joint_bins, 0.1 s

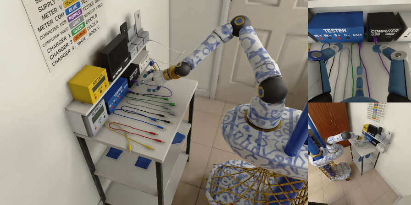R joints 57 62 64 117 30 -38 46, 675 -51 913, 84 3 -54, -26 -85 -45, 79, tips 0 -54 147, 38 22 145, -39 22 146. Torso joints 513. Base. Camera 180 912 1749, 31 -67 -67, -92 -38 -4

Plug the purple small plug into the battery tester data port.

123 117 118 128 129 138 112 107 128 130 128 125 126 125 131 126 125 128 128 128 128
